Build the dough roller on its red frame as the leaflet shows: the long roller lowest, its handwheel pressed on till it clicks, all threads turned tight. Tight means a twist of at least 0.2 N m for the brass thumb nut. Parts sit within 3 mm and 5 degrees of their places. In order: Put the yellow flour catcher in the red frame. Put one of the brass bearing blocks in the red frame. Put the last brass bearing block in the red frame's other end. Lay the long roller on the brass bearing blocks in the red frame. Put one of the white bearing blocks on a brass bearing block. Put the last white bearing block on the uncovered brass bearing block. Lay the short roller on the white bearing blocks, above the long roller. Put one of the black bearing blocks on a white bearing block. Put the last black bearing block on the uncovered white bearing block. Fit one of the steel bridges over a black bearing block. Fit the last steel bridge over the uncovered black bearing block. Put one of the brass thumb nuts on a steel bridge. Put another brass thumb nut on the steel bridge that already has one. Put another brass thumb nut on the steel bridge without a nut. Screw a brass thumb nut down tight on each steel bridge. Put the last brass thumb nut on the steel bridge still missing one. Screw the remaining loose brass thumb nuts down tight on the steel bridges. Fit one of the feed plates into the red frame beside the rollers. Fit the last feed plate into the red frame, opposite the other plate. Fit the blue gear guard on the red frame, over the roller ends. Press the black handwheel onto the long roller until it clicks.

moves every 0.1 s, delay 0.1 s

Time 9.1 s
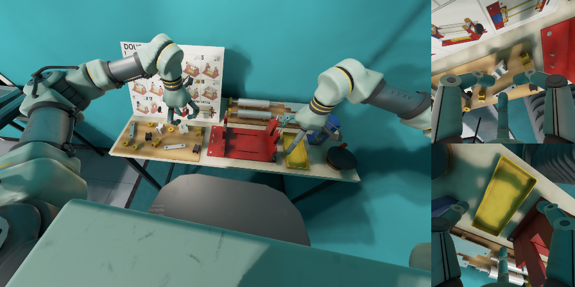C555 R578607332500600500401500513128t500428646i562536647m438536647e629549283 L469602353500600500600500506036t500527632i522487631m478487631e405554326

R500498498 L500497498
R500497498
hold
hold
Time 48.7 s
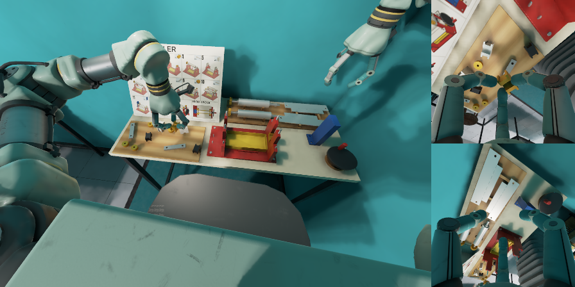C556 R607568365500600500488500401066t500459646i535521647m465520647e610518295 L467596339501600499591499459022t500523633i517490632m489492633e397548320

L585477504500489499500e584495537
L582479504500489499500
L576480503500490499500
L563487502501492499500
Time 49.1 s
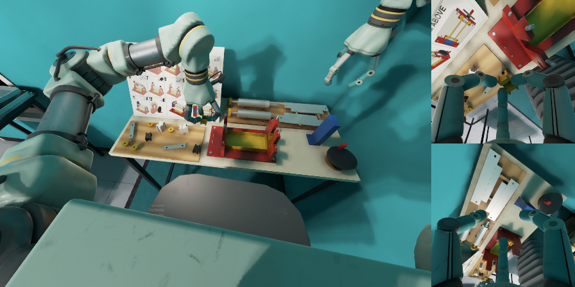C556 R607568365500600500488500401066t500459646i535521647m465520647e610518294 L494589341502600499596498471022t500523633i517490632m488492633e422546333

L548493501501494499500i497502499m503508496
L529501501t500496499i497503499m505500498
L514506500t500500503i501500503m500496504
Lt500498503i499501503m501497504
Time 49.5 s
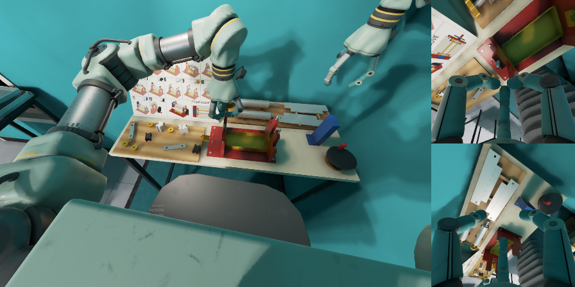C556 R607568365500600500488500401066t500459646i535521647m465520647e610518294 L509587341502600500597498477007t500515630i512493629m494499628e439544337

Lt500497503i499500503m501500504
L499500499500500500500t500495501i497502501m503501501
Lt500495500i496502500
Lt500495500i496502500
